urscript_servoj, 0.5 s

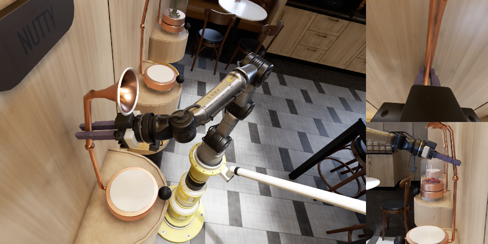R joints -5 -13 20 95 -74 49 89, 459 -130 1266, 67 -66 -34, -70 -71 0, 15. Camera 533 201 1695, -53 -39 -75, -75 64 19
servoj([-0.0945, -0.2274, 0.3547, 1.6539, -1.2928, 0.8493, 1.5498])
rq_move(209)

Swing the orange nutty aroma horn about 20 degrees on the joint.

servoj([-0.1369, -0.2907, 0.4440, 1.7090, -1.5083, 0.8885, 1.7614])
rq_move(255)
